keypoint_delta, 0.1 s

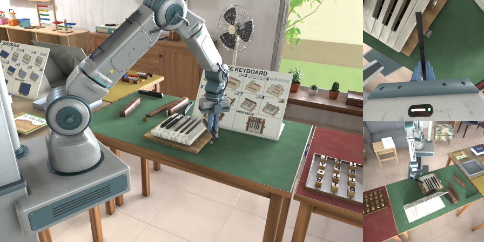R 134 539 1079, 0 100 0, 97 0 24, 10. Base. Camera 1431, 1 43 90, 100 -2 0

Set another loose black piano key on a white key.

R458500550508499508490499493 B500500500
